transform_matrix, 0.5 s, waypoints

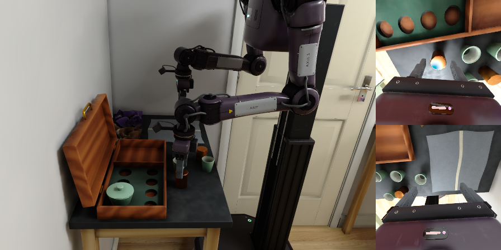R 357 -115 167, 0 0 -100, 0 -100 0, 110. L 374 235 69, 0 0 -100, -26 -97 0, 63. Base. Camera 454 1040 600, -10 -90 -41, -99 8 6
right matrix: 1.000 0.000 -0.002 0.357 0.000 -1.000 0.000 -0.115 -0.002 0.000 -1.000 0.167; gripper: 0.110
left matrix: 0.966 -0.260 0.001 0.374 -0.260 -0.966 0.002 0.235 0.001 -0.002 -1.000 0.069; gripper: 0.063
base: 0.000 0.000 0.000

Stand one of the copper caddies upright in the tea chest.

right matrix: 1.000 0.000 -0.001 0.357 0.000 -1.000 0.000 -0.115 -0.001 0.000 -1.000 0.167
left matrix: 0.965 -0.263 0.002 0.374 -0.263 -0.965 0.005 0.236 0.001 -0.005 -1.000 0.048; gripper: 0.060
